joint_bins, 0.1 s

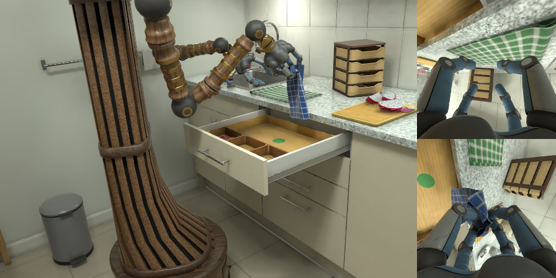R joints -79 20 70 134 -2 -96 21, 644 -42 1099, 66 31 -69, 74 -44 51, 5, tips 0 -14 174, 11 1 172, 3 11 172, -10 -4 172. L joints 96 56 -117 137 17 -58 4, 603 290 1019, 76 -15 -64, -38 70 -61, 72, tips 0 46 179, 46 0 179, 0 -46 179, -46 0 179. Torso joints 455. Base. Camera 101 -1552 1413, 9 93 -35, 99 -13 -8

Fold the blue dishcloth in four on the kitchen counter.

129 128 128 127 128 128 128 0 128 128 128 128 128 128 128 128 128 128 128 128 128 128 128 128 128 128 128 94 128 128 128 128 128 128 128 128 128 128 128 128 128 128 128 128
